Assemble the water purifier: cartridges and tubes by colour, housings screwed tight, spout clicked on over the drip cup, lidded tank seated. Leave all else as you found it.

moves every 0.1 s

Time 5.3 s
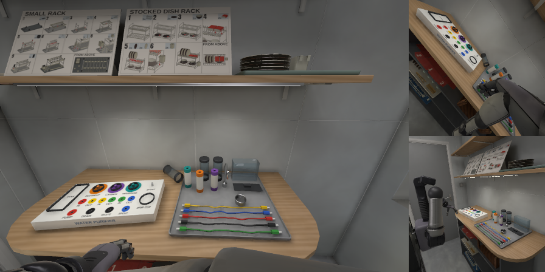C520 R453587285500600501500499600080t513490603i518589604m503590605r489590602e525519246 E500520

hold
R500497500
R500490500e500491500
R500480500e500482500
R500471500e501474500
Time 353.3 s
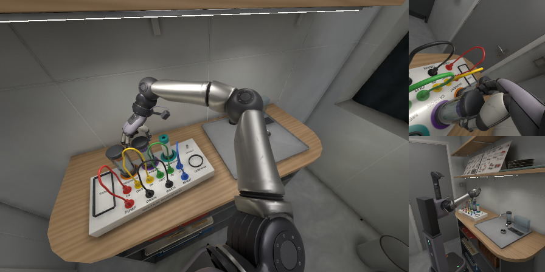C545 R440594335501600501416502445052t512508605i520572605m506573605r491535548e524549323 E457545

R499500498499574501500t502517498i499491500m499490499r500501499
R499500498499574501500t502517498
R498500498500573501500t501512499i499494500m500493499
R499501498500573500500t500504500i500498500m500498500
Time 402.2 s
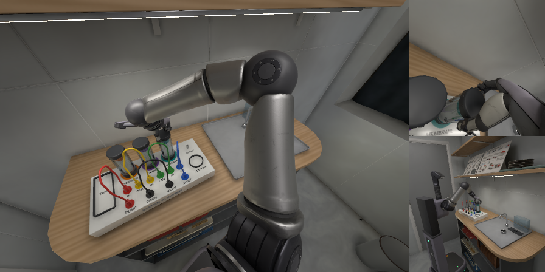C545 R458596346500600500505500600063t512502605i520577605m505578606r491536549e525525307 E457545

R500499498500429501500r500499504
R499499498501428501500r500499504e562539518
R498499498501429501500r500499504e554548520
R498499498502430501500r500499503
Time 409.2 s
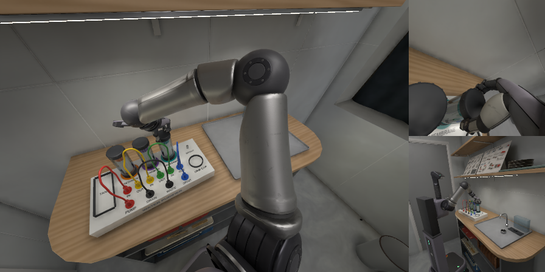C545 R458596346500600500524500597055t508505604i523572605m507574605r492536547e522525306 E457545

R502498498t502490499i499510500m500510500r500499503
R501496498499497500500t503488500i498513500m499512500r500499504
R501493498t503493500i498507500m499507500r500499504
R500482499i498501500m499500500r500499505
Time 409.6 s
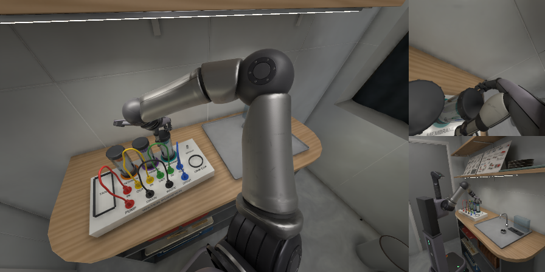C545 R459595346500600499521501598077t511495604i521583605m506585606r492535551e523525306 E457545

R500470499500501500500t502502500i499498500m499497500r500499504e507495495
R499463499501504500500r500499503e505494493
R499464498501506500500r500500502
R499474498501506500500
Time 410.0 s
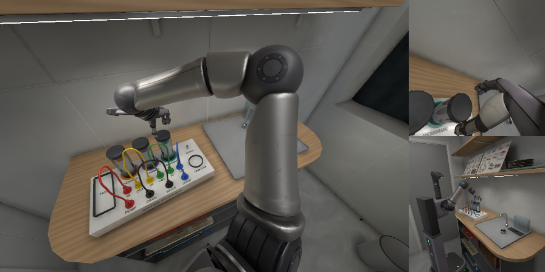C545 R459584346500600500525500597073t513497604i520582605m505582606r492534555e525523304 E457545

hold
R499494499
hold
hold
R500499499
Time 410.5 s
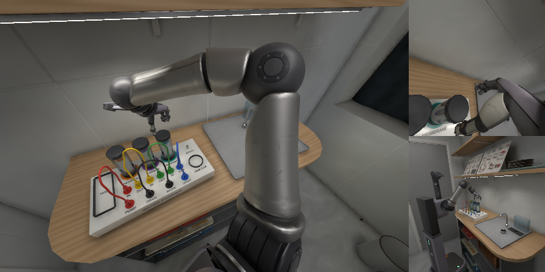C545 R459582346500600500527500596073t513497604i520582605m505582606r492534556e524522303 E457545

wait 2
B499496500
B496489500
B492479500
B488469501
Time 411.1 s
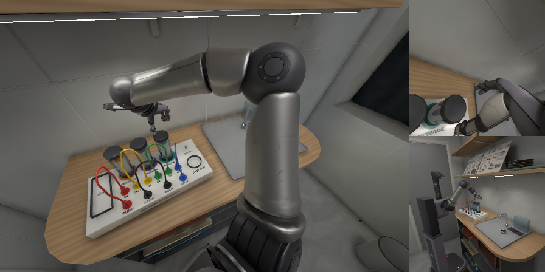C545 R459582346500600500528500596073t513497604i520582605m505582606r492534556e526522303 E457545

B485460501
B482452501
B480446500
B478440500
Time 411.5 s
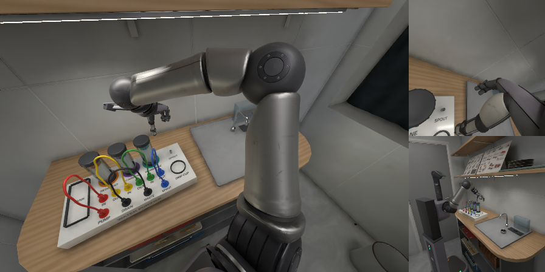C545 R459582346500600500528500596073t513497604i520582605m505582606r492534556e525522303 E457545

B476436501
B475433501
B475432501
B475432501
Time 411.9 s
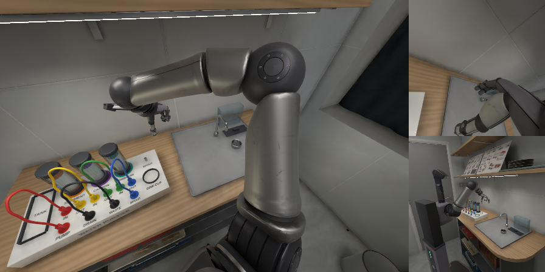C545 R459582346500600500528500596073t513497604i520582605m505582606r492534556e524522303 E457545

B476434501
B477437501
B478441500
B480447500
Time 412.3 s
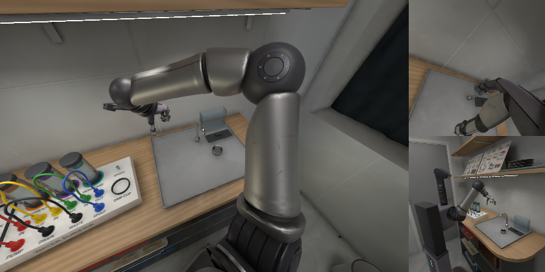C545 R458582346500600500527500596073t513497604i520582605m505582606r492534556e524522303 E457545

B483455500
B486463501
B490472501
B493481500
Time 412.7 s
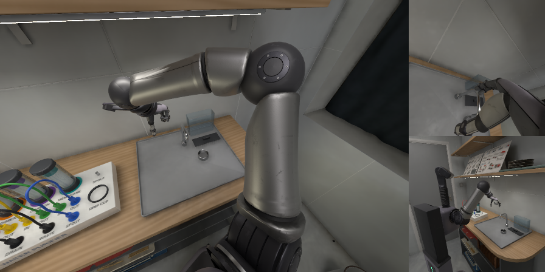C545 R458582346499600500527500596073t513497604i520582605m505582606r492534556e523522303 E457545

B497491500
hold
hold
hold
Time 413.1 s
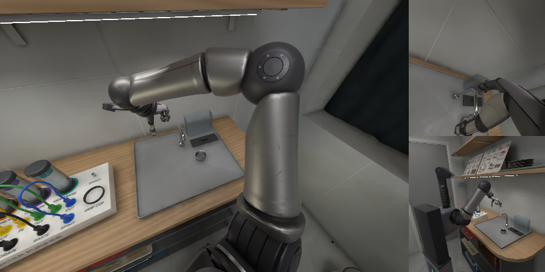C545 R458582346500600500527500596073t513497604i520582605m505582606r492534556e524522303 E457545

hold
hold
hold
hold
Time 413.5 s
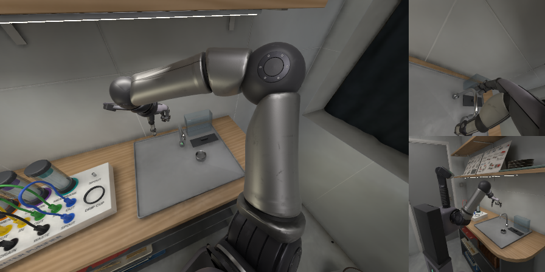C545 R459582346500600500527500596073t513497604i520582605m505582606r492534556e524522303 E457545

hold
Re503507508
Re507515517
Re509523525
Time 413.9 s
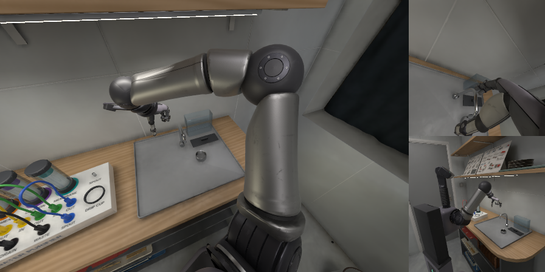C545 R459582346500600500527500596073t513497604i520582605m505582606r492534556e525523305 E457545

Re509527527
Re508528526
Re505523520
hold
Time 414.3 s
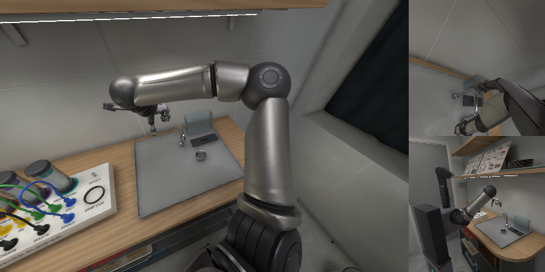C545 R459582346500600500528500596073t513497604i520582605m505582606r492534556e528532313 E457545

hold
hold
hold
R500499503497495499500t500502501i500498500m500498500
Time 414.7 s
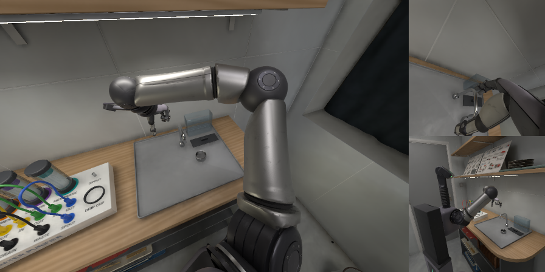C545 R459582346500600500528500596073t513497604i520582605m505582606r492534556e528533314 E457545

R500499507494489498500t500506501
R502499513490480497500t500514501i499495501m500495500r500500498
R505500516488472497500t500504500i500498500m500498499r500500499
R510500518487466498500t500496500i500500499m501500500r500500501e524520511
